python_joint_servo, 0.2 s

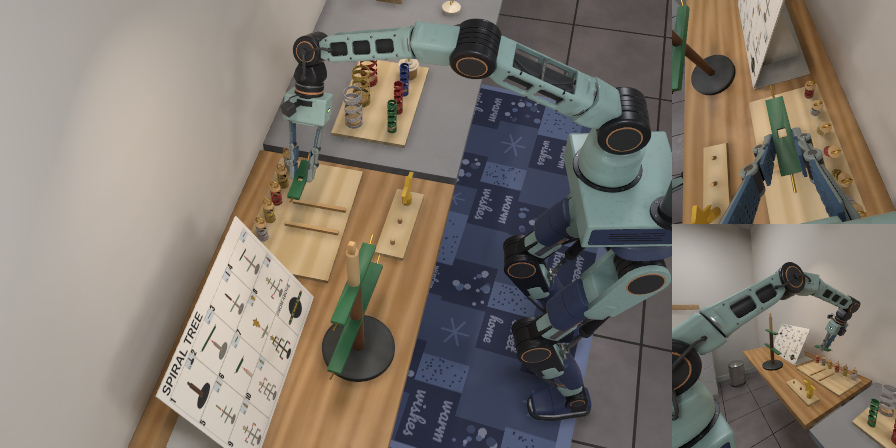R joints 5 56 -15 53 -137 -75 -101, 712 -6 992, 13 46 -88, 97 -26 1, 27. Torso joints 362. Base. Camera 540 1231 2435, 5 -60 -80, -100 -2 -5
arm.servo_j([0.090, 0.976, -0.263, 0.923, -2.399, -1.316, -1.767])
arm.gripper.move(0.027)
torso.move(0.362)
base.move(0.000, 0.000, 0.000)

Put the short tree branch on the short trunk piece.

arm.servo_j([0.036, 0.843, -0.283, 1.033, -2.414, -1.334, -1.729])
arm.gripper.move(0.000)
